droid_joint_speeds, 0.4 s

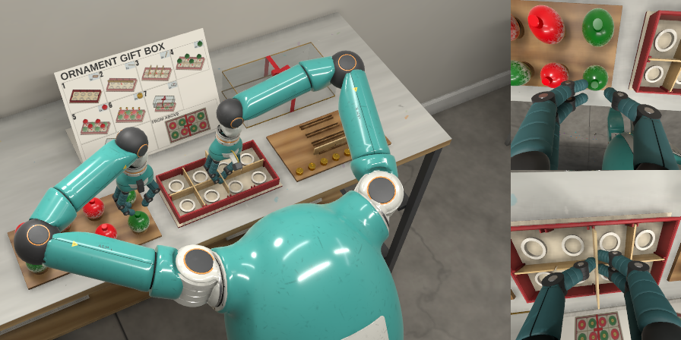R joints 136 49 -92 112 108 -71 -2, 424 3 69, 0 10 -100, 0 100 10, 0, tips 0 -7 144, 12 7 146, -12 7 146. L joints 117 89 -69 128 -72 94 -24, 405 246 111, 0 3 -100, 0 -100 -3, 23, tips 0 21 145, 12 -19 147, -12 -19 147. Torso joints 361. Base. Camera -585 524 1543, 53 -33 -79, -47 -88 5

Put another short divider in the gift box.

[0.01, 0.00, -0.02, 0.05, -0.07, 0.02, 0.06, 1.00, 0.000, 0.000, 0.000, 0.000, 0.000, 0.000, 0.000, 0.000, 0.000, 0.00, 0.00, 0.00, 0.00, 0.00, 0.00, 0.00, 0.82, 0.000, 0.000, 0.000, 0.000, 0.000, 0.000, 0.000, 0.000, 0.000, 0.000, 0.000, 0.000, 0.000]
